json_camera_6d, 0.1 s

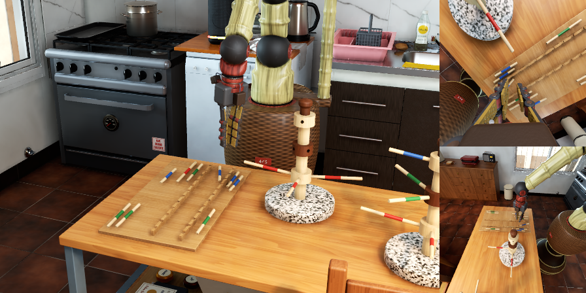R 24 -21 1709, -6 90 43, -78 23 -58, 20. Base. Camera 795, 0 -92 -38
{"arm": {"position": [0.024, -0.021, 1.709], "rotation": [0.621, 0.375, -0.688, -0.781, 0.226, -0.581], "gripper": 0.020}, "base": [0.000, 0.000, 0.000]}

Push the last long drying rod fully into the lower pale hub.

{"arm": {"position": [0.002, -0.023, 1.731], "rotation": [0.477, 0.403, -0.781, -0.878, 0.170, -0.448], "gripper": 0.020}, "base": [0.000, 0.000, 0.000]}
